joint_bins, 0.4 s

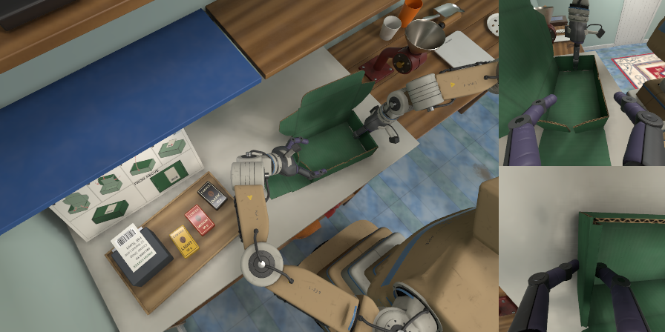R joints 116 15 -111 93 -66 14 90, 459 -123 878, 16 11 -98, 16 98 14, 2, tips 0 -10 144, 0 9 145. L joints 93 33 -81 67 -62 50 131, 472 97 969, -15 -87 -47, -99 17 0, 90, tips 0 59 146, 0 -48 146. Torso joints 398. Base. Camera 249 485 1874, 31 -22 -93, -57 -82 0

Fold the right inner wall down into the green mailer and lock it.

127 128 128 128 128 127 128 0 128 128 128 128 128 128 138 97 128 134 135 97 162 148 128 121 128 128 130 128 129 128 128 128
